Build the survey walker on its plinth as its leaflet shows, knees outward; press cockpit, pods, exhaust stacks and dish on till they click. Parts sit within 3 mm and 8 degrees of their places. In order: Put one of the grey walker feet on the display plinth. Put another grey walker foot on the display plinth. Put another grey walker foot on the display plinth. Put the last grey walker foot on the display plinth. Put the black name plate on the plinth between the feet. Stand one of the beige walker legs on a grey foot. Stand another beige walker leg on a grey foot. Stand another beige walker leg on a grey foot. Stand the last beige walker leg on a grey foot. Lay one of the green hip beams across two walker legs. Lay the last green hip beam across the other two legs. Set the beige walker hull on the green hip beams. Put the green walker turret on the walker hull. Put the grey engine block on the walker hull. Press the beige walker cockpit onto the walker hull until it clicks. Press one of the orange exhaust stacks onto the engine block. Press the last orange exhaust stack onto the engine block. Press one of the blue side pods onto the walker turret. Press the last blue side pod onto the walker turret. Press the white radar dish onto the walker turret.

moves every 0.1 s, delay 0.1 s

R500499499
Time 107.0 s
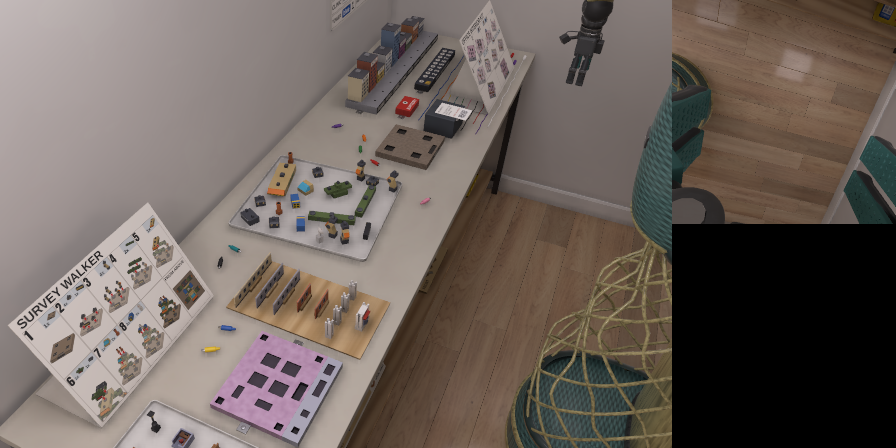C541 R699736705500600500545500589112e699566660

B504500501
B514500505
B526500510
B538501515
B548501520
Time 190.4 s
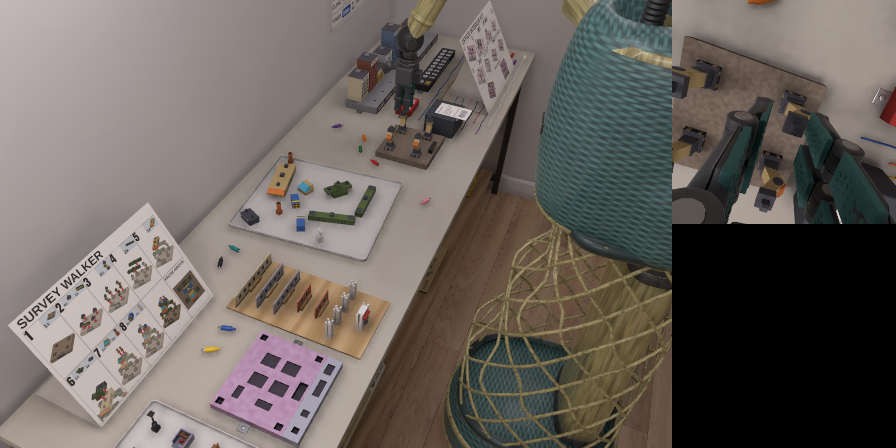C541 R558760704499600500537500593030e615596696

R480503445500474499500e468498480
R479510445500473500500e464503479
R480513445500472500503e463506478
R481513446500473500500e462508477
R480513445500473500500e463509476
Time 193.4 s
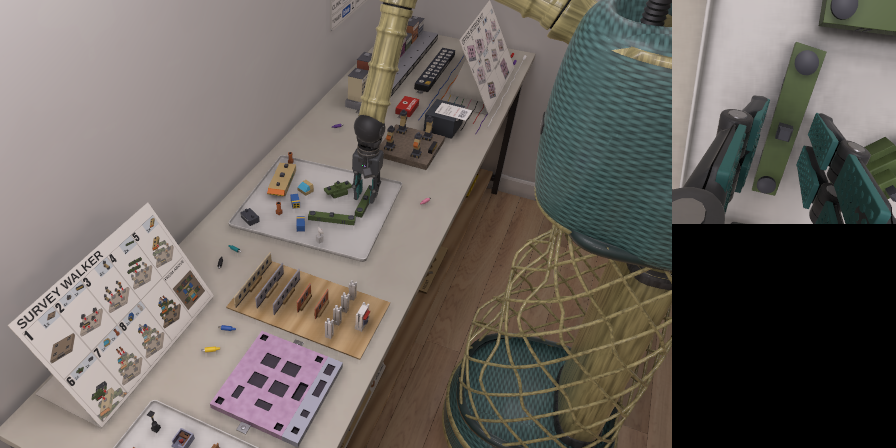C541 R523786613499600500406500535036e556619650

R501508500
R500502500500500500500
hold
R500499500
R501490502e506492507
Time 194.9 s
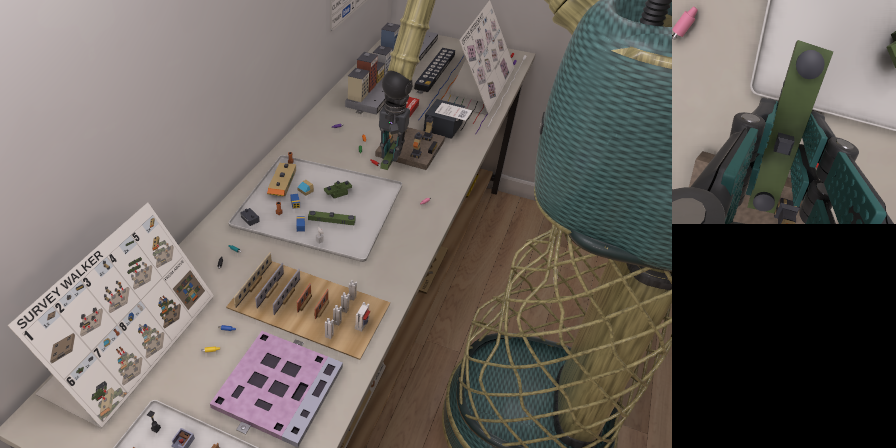C541 R545766644499600499408499539024e584598674

R533484546501502499500e550488533
R533484546e552489530
R533485546500502499500e554491528
R533490545e551496526
R530497542501502500500e544501522
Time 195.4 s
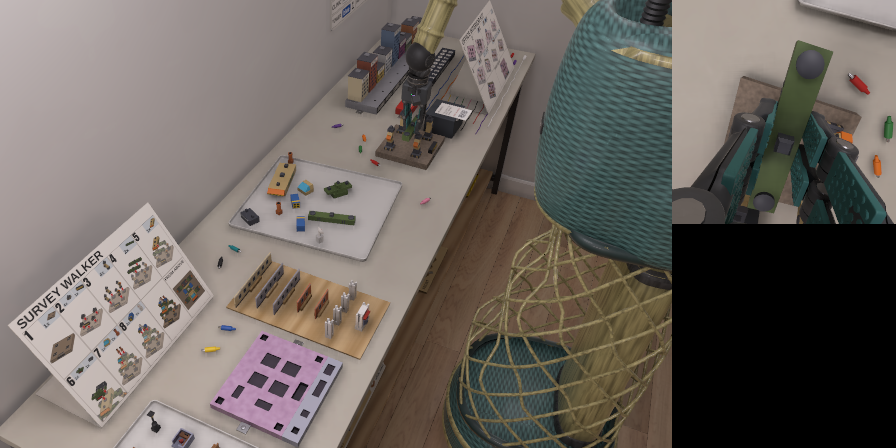C541 R564758670499600499409500542024e612592692

R522506532
R513513519501501499500
R505513508
R501508502
R500503500
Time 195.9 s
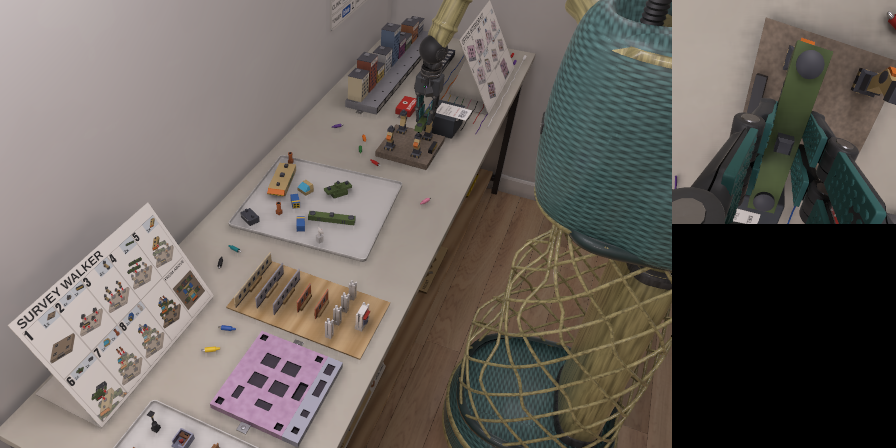C541 R574761684500600500410500544024e624595699

hold
hold
hold
hold
hold
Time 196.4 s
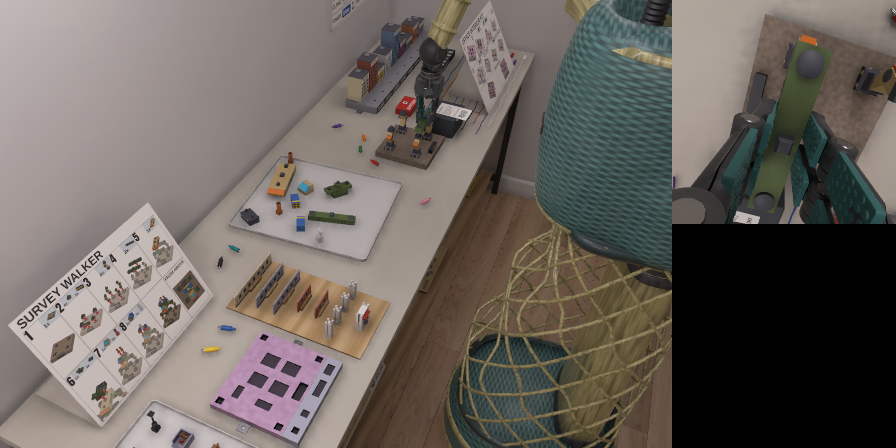C541 R574762685500600500410500544024e623595699

R500499499
hold
hold
R500501499
R500503499
R500504500
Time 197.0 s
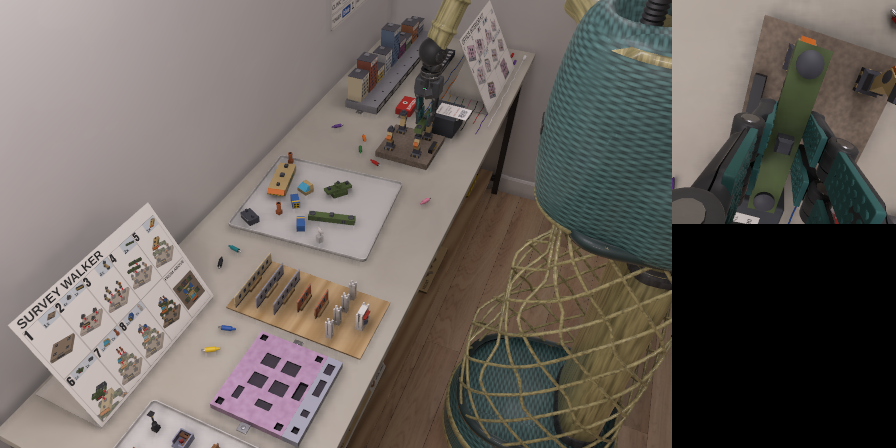C541 R574763684500600500410500544024e623595699

R500505500
R500507499
R500508499
R500505499
R500502499500500501500
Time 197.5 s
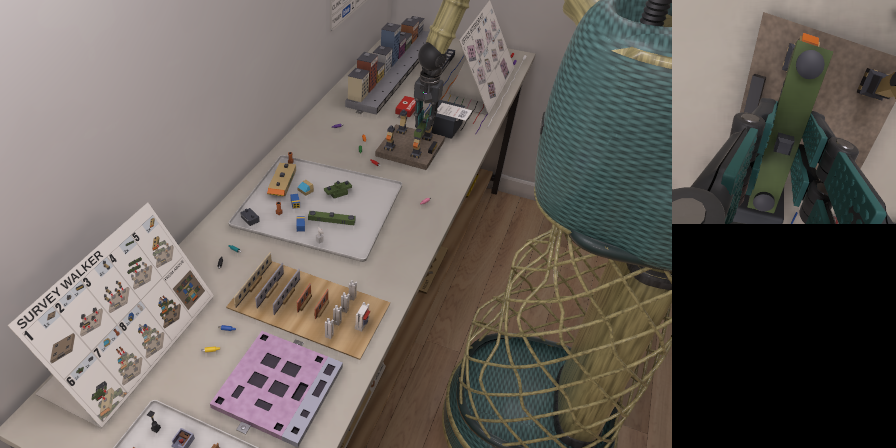C541 R574766684500600500410500544024e619598699

hold
hold
R500501500
R500501500499500500510
Re504503504
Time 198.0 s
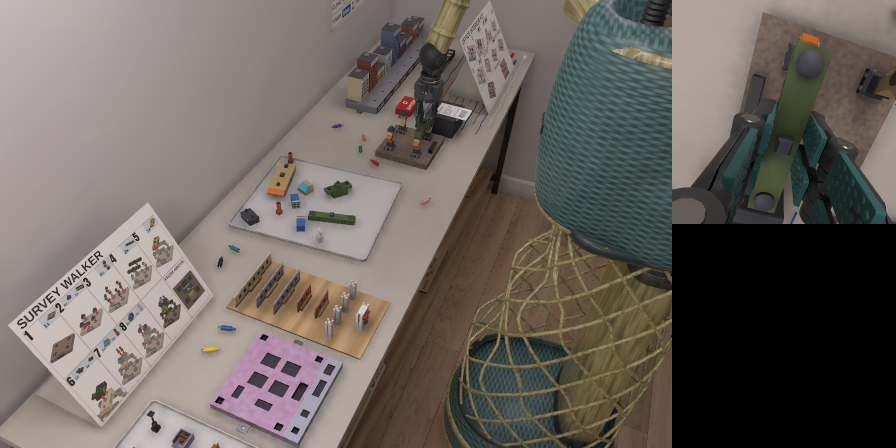C541 R574766684499600500410499544024e619597699

R500500500500500500500
hold
R500497499
R500488499
R498478497500501500500e516486499
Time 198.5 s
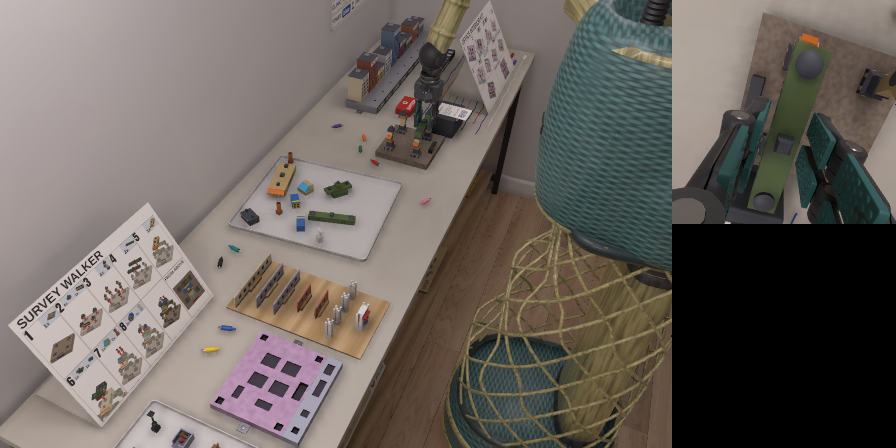C541 R574765684499600500410500544034e620598699

R490471486500505500500e508481492
R479471473500510500500e491479483
R468484462500515499500e466485474
R463500455500518499500e447495468
R462510454500518500500e440501464
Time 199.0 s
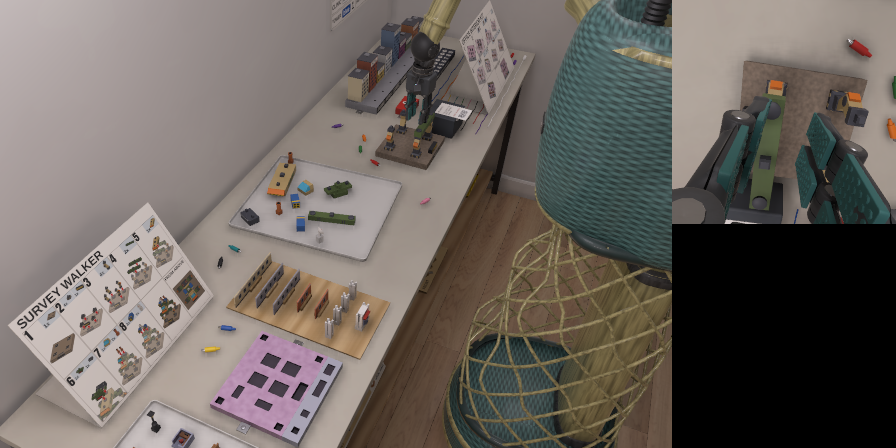C541 R564754672499600500419500559034e617589692

R463513455500518500500e440505462
R464515456500518500500e443508460
R463515455500518501500e448510458
R463516455500518501500e452512457
R463515455499518501500e456513457
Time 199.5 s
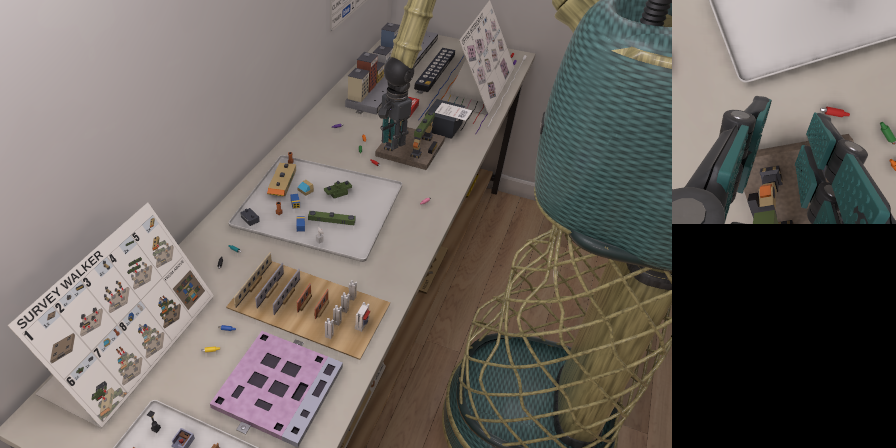C541 R541763645500600501447499585034e580593666

R463515455499518500500e459514457
R464515456500518500500e463516458
R464516456500517501500e467517460
R463516456500517501500e470518461
R463515455500518501500e472519460
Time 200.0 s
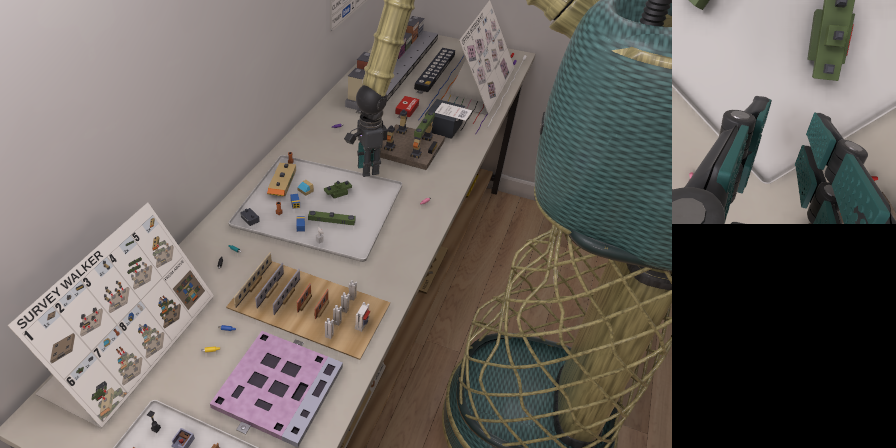C541 R523771623500600500475500597034e563600648

R463515455500518501503e475520461
R464515456500517501500e478521463
R465515458500517501500e480522465
R470513464499515501500e484518469
R476510471499512500500e488515475
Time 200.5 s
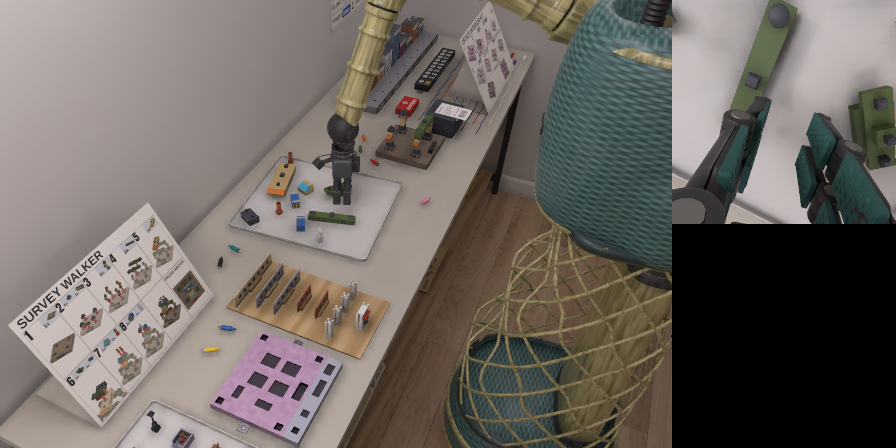C541 R503779599500600500508500600034e549612628

R485508482500507500500e492512484
R492507490500504501500e495508491
R497504497
R499501500
hold
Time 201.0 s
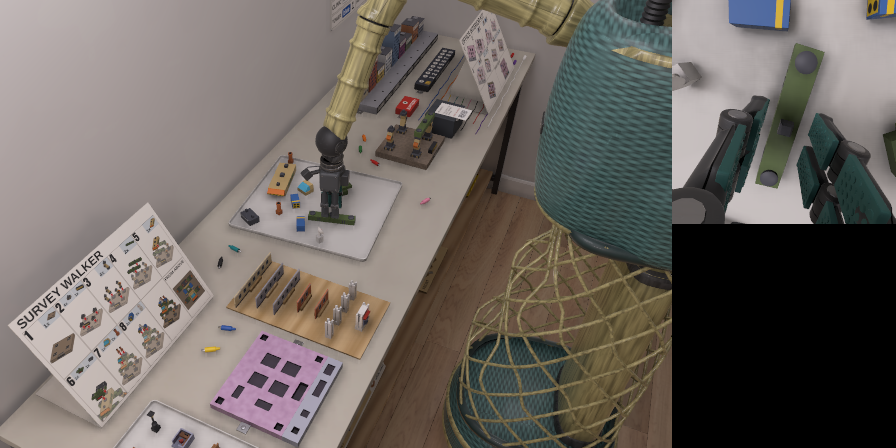C541 R497783592500600500518500598037e545618620

hold
hold
hold
R500500501
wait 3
R500508500
